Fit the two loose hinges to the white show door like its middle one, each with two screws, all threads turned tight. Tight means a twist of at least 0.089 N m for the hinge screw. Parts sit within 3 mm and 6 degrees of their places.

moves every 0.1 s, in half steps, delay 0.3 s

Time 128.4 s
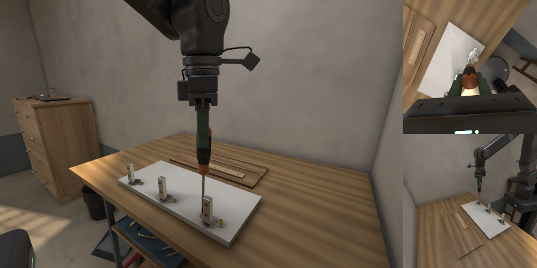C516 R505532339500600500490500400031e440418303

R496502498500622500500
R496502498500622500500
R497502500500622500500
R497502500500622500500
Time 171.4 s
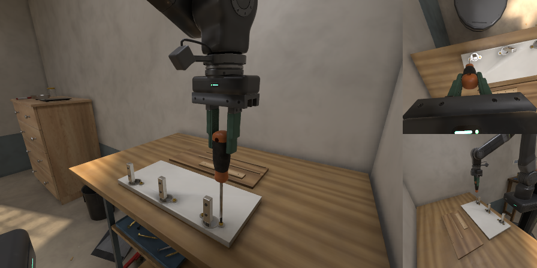C516 R514532331500600500427500568031e445419302

R502498499502382499500
R502498499500380500500
R500498500500380500500
R500498500500380500500
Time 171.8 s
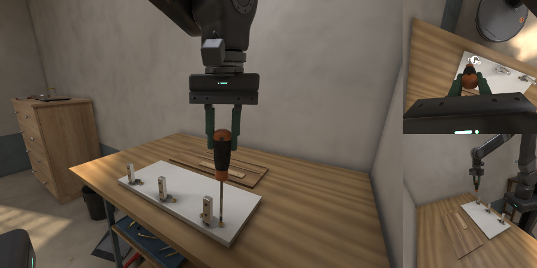C516 R514532331500600500402500519031e445419302

R500498500500380500500
R498498501500380500500
R498500501500380500500
R498498501500380500500
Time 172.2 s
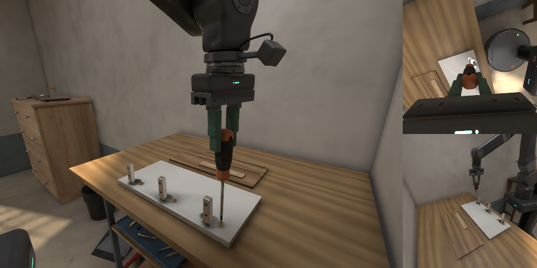C516 R515532331500600500432500427031e445419302

R498498501500380500500
R497498500500380500500
R497498500500380500500
R497498500500378500500
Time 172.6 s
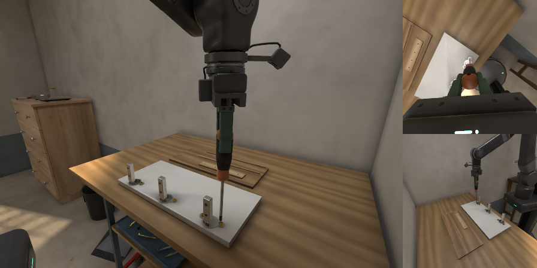C516 R515532332500600500514500401031e445419302

R497498500500378500500
R497500500500380500500
R497500500502380499500
R497498500502380499500
